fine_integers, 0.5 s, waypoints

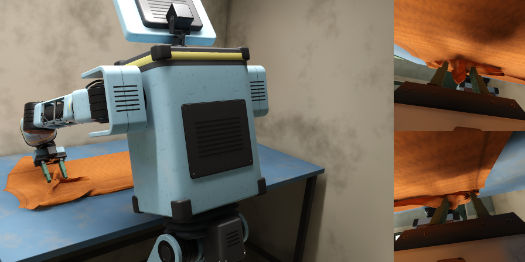R 345 -230 831, -80 1 -59, -1 -100 -1, 50. L 445 239 834, -80 2 -61, -1 -100 -1, 50. Base. Camera -905 753 1437, 73 -63 -27, -64 -77 8
34470,-23001,83122,-27959,14,14117,4978,44487,23938,83430,-28018,146,13889,4987,0,0,0

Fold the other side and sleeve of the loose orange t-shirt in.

35223,-22932,83510,-28068,1,13860,4979,45294,23909,83822,-28123,123,13632,4987,4,-10,0
